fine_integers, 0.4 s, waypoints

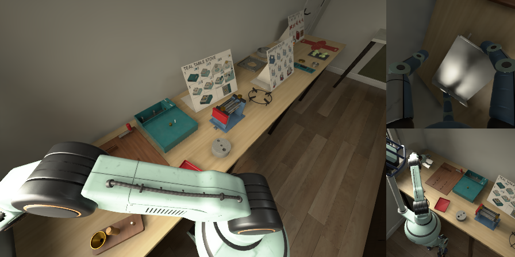R 575 461 71, 64 -3 -77, -77 4 -64, 113, tips 0 -54 151, 64 27 148, -65 27 148. Base. Camera 25 158 700, 46 -43 -78, -69 -73 0
57513,46144,7118,-17768,18664,-6742,11350,0,-5360,15121,6446,2676,14833,-6546,2711,14817,0,0,0

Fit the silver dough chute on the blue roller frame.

56547,41482,12032,-15201,21255,-6603,9888,0,-5352,15121,3464,1992,15032,-3589,2049,15098,16,8,4
